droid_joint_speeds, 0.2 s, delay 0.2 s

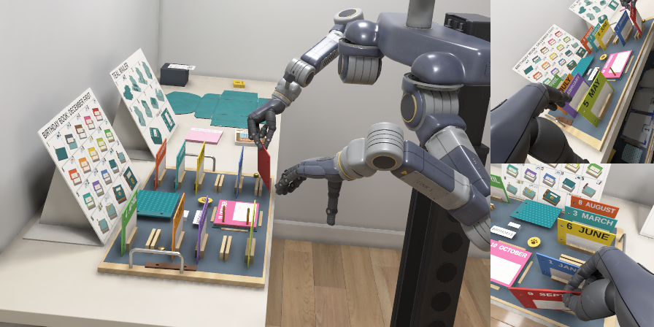R joints 101 100 -111 139 61 -34 79, 329 -226 142, 1 49 -87, 95 -28 -15, 0, tips 14 40 123, 18 52 125, 7 44 72, -10 40 63, -21 39 58. L joints 95 59 -63 104 106 -90 -50, 373 327 206, 14 -21 -97, -54 80 -26, 96, tips 15 12 123, 21 -106 124, 4 -106 125, -13 -107 122, -28 -104 102. Torso joints 559. Base. Camera 835 1600 763, -23 -91 -34, -97 22 7

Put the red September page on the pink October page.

[-0.90, -0.18, 0.30, -0.60, 0.81, -0.82, 0.14, 1.00, 0.000, 0.000, 0.000, 0.000, 0.000, 0.000, 0.000, 0.000, -0.009, 0.000, 0.000, -0.013, -0.002, -0.001, -0.008, 0.01, -0.01, -0.01, 0.00, -0.01, 0.00, -0.01, 0.00, 0.000, 0.000, 0.000, 0.000, 0.000, 0.000, 0.000, 0.000, 0.000, 0.000, 0.000, 0.000, 0.000, 0.000, 0.000, 0.004, 0.000, 0.000, 0.00]
